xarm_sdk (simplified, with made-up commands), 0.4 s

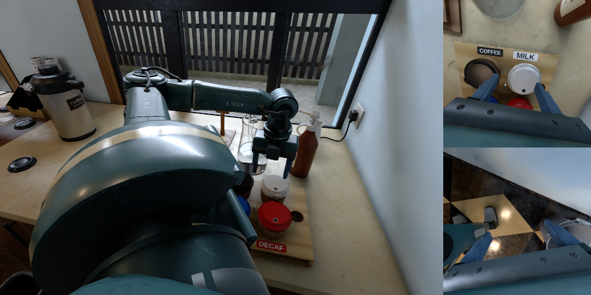R 91 -360 488, 0 -1 -100, 2 -100 1, 110. L 345 455 1003, 1 1 -100, 79 -61 1, 76. Base. Head 70 36. Camera 59 82 1418, 28 76 -59, 94 -34 0
right.set_servo_cartesian([91.1, -359.6, 488.0, 179.2, -0.1, 1.1])
right.set_gripper_position(850)
left.set_servo_cartesian([345.0, 454.7, 1003.5, 179.7, -0.8, 52.1])
left.set_gripper_position(588)
base.move(0.0, 0.0, 0.0)
head.move(70.0, 36.5)

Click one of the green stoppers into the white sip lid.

right.set_servo_cartesian([91.1, -359.6, 487.9, 179.2, -0.1, 1.1])
left.set_servo_cartesian([298.0, 540.0, 1003.2, 179.8, -7.6, 66.0])
left.set_gripper_position(197)
base.move(0.1, 0.0, 0.0)
